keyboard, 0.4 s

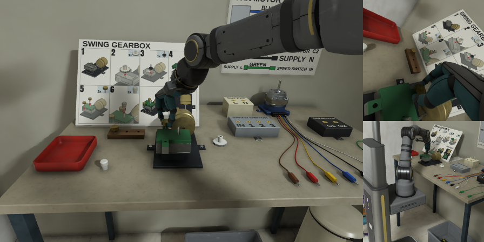R -32 235 499, 0 100 0, -65 0 76, 11, tips 13 22 104, 13 54 105, 6 38 52. Base. Camera 1179, 2 42 91, 100 -4 0

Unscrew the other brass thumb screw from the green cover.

> s1 q22 x11 index 0 2 1
